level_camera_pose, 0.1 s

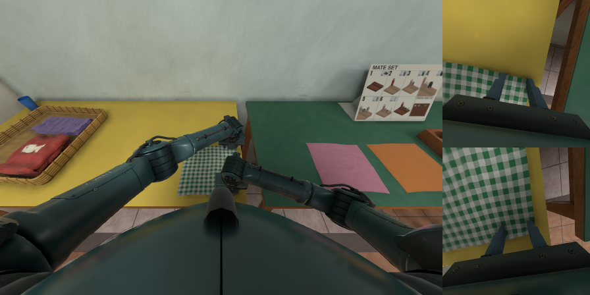R 35 573 264, 0 99 16, 100 0 0, 44. L 45 572 491, 1 94 35, 100 -1 -2, 44. Base. Head 0 50. Camera 588, 0 76 65, 100 0 0
R509643316500599516600500500044 L511643373501594535600499498044 B500500500 E500500

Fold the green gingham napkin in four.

R509645316500599515600500499044 L511644373502594534600499499044 E500499
